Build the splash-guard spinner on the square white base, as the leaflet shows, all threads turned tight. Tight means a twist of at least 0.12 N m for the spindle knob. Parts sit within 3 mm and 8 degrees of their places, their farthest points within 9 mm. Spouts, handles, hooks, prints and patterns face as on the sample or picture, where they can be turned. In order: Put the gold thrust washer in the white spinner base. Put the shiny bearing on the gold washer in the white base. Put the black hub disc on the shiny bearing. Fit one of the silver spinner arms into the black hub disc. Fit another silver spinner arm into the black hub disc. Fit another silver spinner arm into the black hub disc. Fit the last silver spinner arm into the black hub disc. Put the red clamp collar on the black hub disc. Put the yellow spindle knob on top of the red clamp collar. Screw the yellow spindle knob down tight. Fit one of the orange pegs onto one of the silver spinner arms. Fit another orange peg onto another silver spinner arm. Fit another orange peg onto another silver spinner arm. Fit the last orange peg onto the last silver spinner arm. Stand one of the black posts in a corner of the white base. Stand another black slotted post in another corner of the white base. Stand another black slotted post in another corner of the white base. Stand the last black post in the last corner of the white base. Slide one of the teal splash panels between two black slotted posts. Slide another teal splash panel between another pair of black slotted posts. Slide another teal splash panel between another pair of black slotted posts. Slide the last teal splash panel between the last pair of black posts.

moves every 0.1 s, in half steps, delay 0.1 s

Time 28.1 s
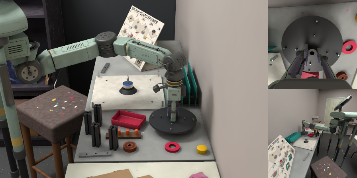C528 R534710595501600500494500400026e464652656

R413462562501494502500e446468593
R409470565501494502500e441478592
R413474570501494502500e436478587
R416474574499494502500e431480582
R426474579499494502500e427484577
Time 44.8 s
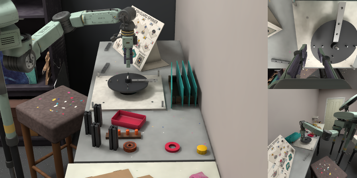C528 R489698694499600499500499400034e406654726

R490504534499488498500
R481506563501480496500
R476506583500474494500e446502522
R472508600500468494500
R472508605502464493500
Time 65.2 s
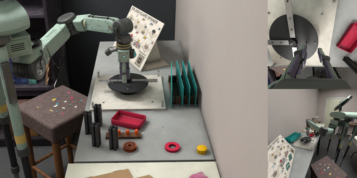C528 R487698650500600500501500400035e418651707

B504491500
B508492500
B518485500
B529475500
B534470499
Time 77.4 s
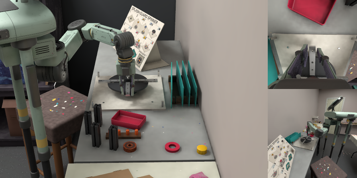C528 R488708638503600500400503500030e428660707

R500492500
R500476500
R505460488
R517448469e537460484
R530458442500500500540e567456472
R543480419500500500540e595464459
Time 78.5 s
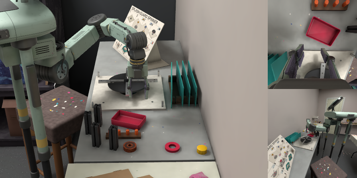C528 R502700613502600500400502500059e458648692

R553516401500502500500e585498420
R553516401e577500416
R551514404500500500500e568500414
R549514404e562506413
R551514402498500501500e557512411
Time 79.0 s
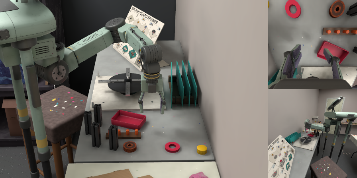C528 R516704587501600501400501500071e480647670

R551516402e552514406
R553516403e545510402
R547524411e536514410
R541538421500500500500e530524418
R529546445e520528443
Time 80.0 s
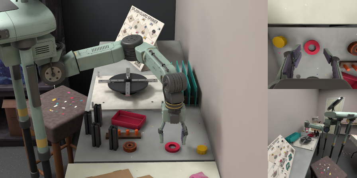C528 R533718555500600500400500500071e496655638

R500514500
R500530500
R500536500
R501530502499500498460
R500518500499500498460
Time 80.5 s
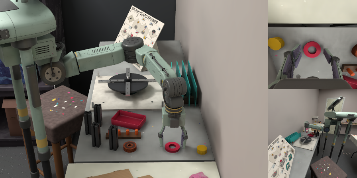C528 R533723555500600500400500500071e496658638

R500508500500500500460
R500502500500500500460
R500502500500500500460
R500500500500500500490
R500500500500500500490
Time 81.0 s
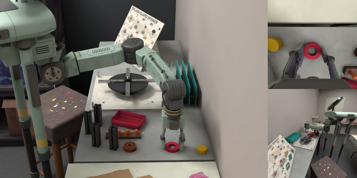C528 R533725555500600500400500500053e497659638

R500500500500500500490
hold
hold
R500484500
R497468505e495476505
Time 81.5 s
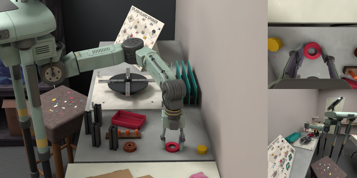C528 R533724555500600500400500500053e497659638

R491450527500494500500
R481444555500488500500
R471454580501484502500
R465468594501482502500e462476593
R463478603501480502500e454478599
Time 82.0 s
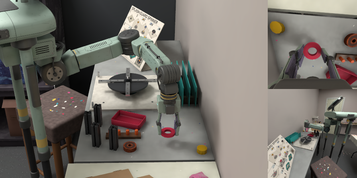C528 R527712570501600500401501490053e490652653

R461480605501480502500e448480594
R463480603501480502500e443486591
R461480605501480502500e436486589
R461480603501480502500e431488584
R461482603501480502500e426490579
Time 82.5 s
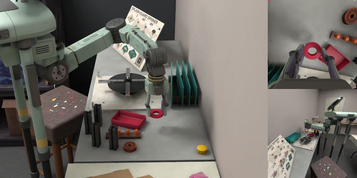C528 R518707594501600499403500474053e478648673

R461480605501480502500e419492577
R463480603501480502500e415492570
R462480601502480501500e413494564
R461480603502480501500e408496559
R463480603501480502500e405500554
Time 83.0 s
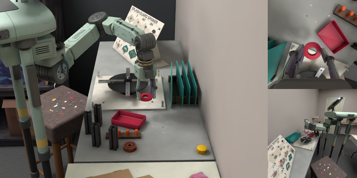C528 R508702621500600500410500457053e456646692

R463480603501480502500e402500546
R463480603500480500500e399502541
R463480603500480500500e401506534
R462480601501480502500e406506527
R463480605502480501500e406506520
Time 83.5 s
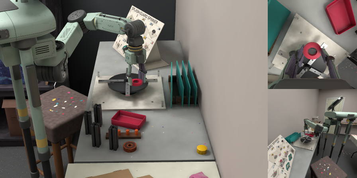C528 R496696650500600499420500440053e425647705

R462484601502480501500e412504513
R465494596501480502500e420508509
R475520571500484500500
R484544543
R494546516
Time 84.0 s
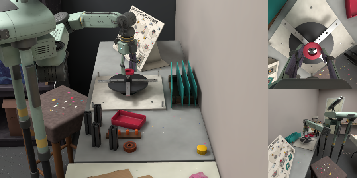C528 R489697670500600499429500429053e408650707

R499530504
R500514500
hold
hold
hold
R500504500
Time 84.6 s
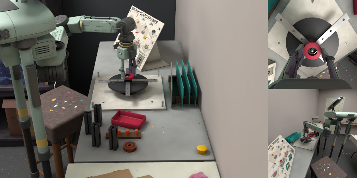C528 R488703671500600500429500429053e406654708

R502510499
R502514499
R500514500
R500512500
R500510500
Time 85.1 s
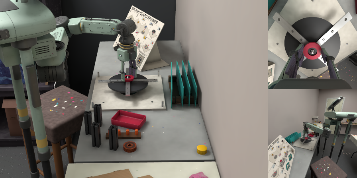C528 R488706671500600500429500429053e407655708

R500506500
hold
R500500500
hold
R500500500501500502515
hold
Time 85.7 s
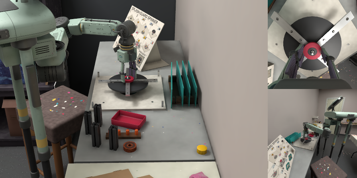C528 R488707671500600500429500429053e407656708

hold
hold
R500498500
R500484500
R503468495e501480498
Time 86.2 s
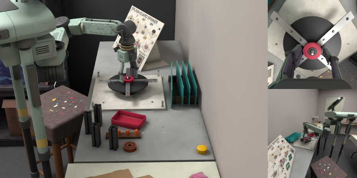C528 R488707671499600500429500429068e407656708

R513452478499496498500e519466493
R525448454499490498485e541462491
R540466430500486500500e569464488
R550490415500484500500e587470484
R556506405498482499500e593474478
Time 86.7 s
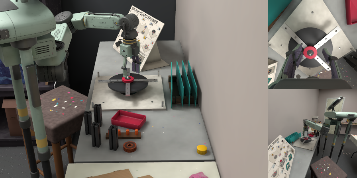C528 R493696663500600500434500425061e415648706

R557508402497482497500e594478473
R555508403497482497500e595480467
R555508403499480498500e596484463
R555510403498480499500e594484455
R557510402497482497500e590486450
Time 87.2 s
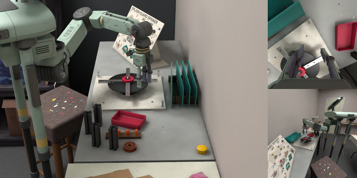C528 R508698638501600499447500415053e440642699

R556508405499482496500e587492446
R555508403499482496500e595522444
R556508405499482496500e590526441
R556510405497482497500e582514433
R556508405499482496500e573500425
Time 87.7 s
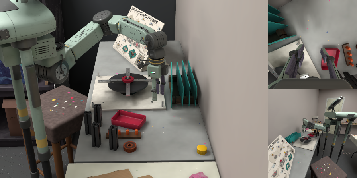C528 R524701611503600499463500407053e469643681

R555508403499482496500e568498420
R556508405499482496500e563502417
R556508405499480496500e558502413
R557508402499480496500e554504407
R556508405499482496500e548504405
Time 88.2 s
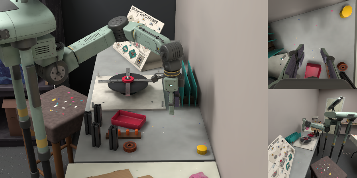C528 R539703586505600499480501402053e486644658

R556508405499482496500e544510400
R556508405499482496500e537514397
R558508404499482496500e532516392
R556512407499482496500e525520390
R549526419499484496500e517524400
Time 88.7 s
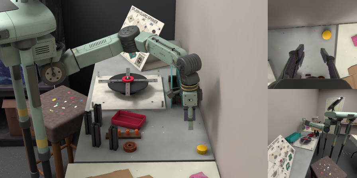C528 R554705561507600500496501400053e496648630

R541540434499486496500e510528419
R527544460
R512540484
R504524501
hold
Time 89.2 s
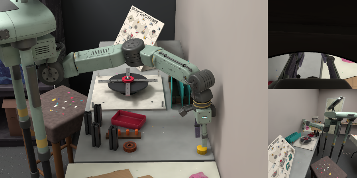C528 R561714549508600501504500400053e498653618

hold
hold
R500510500
R500520500
R501532502
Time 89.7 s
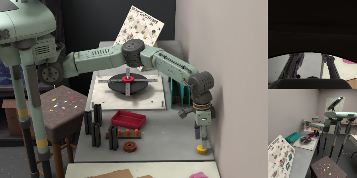C528 R561715549509600500504500400053e498654618

R501538502
R500534500
R500522500500500500460
R500512500500500500460
R500506500500500500460
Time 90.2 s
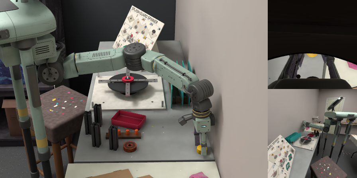C528 R561723549509600500504500400050e499658619

R500502500500500500460
R500500500500500500460
hold
hold
hold
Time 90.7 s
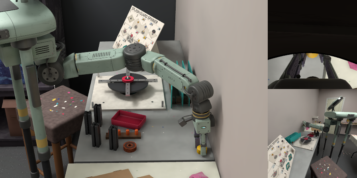C528 R561724549509600500504500400038e499659619

hold
R498482501e498486501
R495464505500498500500e496474507
R484448527500488500500e494466533
R472446551500478500500e490462563
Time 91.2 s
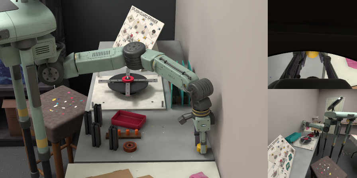C528 R561720550509600501504500400038e498656619

R458454577500470500500e484456589
R448468594501466502500e475458604
R441476600501462502500e468462608
R440478603501460502500e461464603
R440478603501460502500
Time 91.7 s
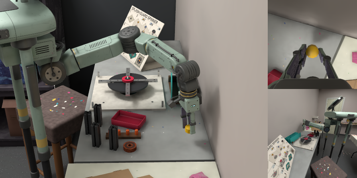C528 R548709571509600503533500406038e491644647

R443480600501462502500e457496598
R443480600501460502500
R442480602501460502500
R442478602501460502500e440498588
R442478602501460502500e438512587
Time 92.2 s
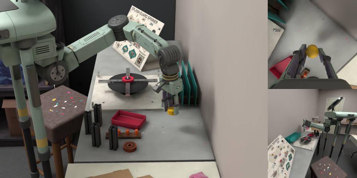C528 R534705594508600505561499421038e480641667

R442480602499460502500e429506583
R443480600501462502500e422490572
R442478602501460502500e414484566
R442478602501460502500e410486561
R441480600501460502500e405486556
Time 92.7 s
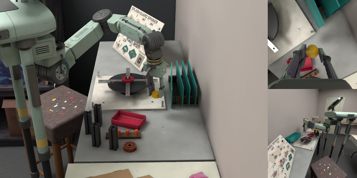C528 R517698623505600507586499449038e455640690

R442478602501460502500e400488551
R442478602501462502500e398492545
R444478601501462502500e396494537
R443480600501460502500e396494529
R443480598501460502500e396496523
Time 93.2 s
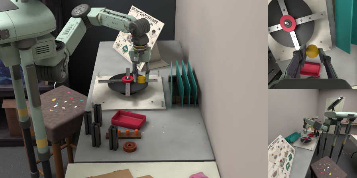C528 R503693646502600508598500478038e434638700

R444482595501462502500e403498517
R450492585500464500500e414502510
R463518565500474500500
R476544541502486501500
R490546519
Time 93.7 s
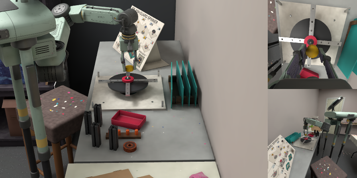C528 R489693669499600508599500511038e409641704

R499532504500498500500
R500516500
hold
hold
hold
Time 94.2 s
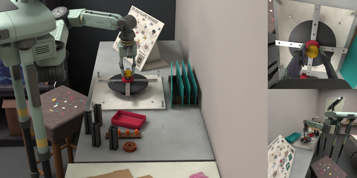C528 R489699671499600508599500513038e408643705

R500506500
R500512500
R500518500
R500516500500502500500
R500510500500512500500
R500504500500526500500
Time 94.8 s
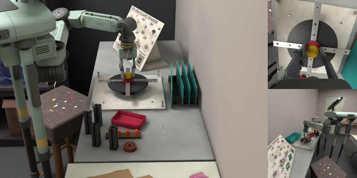C528 R488701671499600508599500512038e408644706

R500504500500534500500
R500504500500538500500e496508501
R500504500500540500500
R500504500500540500500
R500504500500540500500
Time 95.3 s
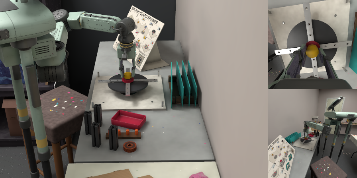C528 R488702671501600509599500483038e407647706

R500504500500540500500
R502504499500540500500
R502504499500540500500
R502504499500538500500
R500504500500532500500e496508501
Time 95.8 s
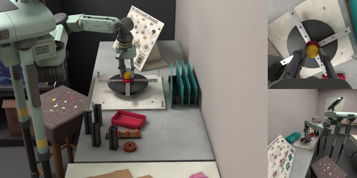C528 R488702671504600507585500448038e406652707

R500504500500520500500
hold
R502504499500502500500
hold
R502504499500502500510
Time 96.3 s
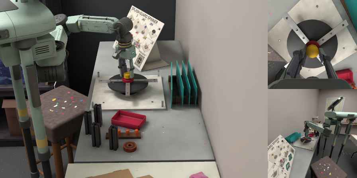C528 R488702671505600507578500438038e405653707

hold
hold
hold
hold
R500500500493498506500
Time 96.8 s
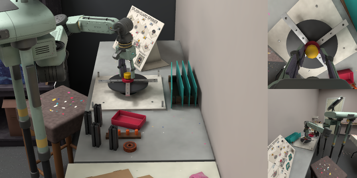C528 R488702671505600507578500437048e406653708

R501500502487492512500
R501500502487458507500
R500500500495422503500e497480497
R498500501500404500500
R500500500500398500500e491460490
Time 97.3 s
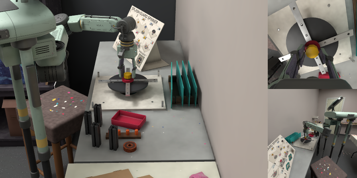C528 R488702671500600500595500470048e407652707

R500500500500396500500
R500498500500396500500
R500500500500398500500e493460487
R500500500500406500500
R500500500500438500500
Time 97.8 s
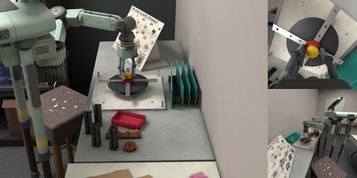C528 R488702671499600500582500557048e405642705

hold
hold
R500500500500500500478
hold
hold
